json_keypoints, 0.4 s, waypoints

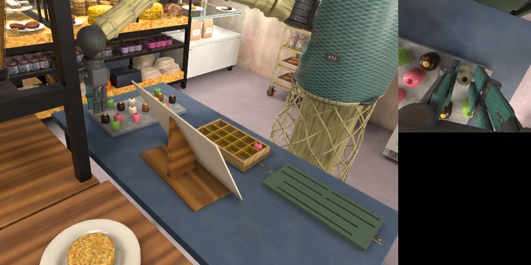R 899 -559 52, 0 1 -100, -13 -99 -1, 25. Camera 1456 272 586, -69 -48 -54, -61 78 10
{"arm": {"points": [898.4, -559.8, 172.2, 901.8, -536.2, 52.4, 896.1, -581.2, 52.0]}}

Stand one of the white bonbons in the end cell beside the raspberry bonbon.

{"arm": {"points": [898.4, -559.2, 188.4, 901.6, -537.4, 68.6, 896.4, -578.9, 68.2]}}
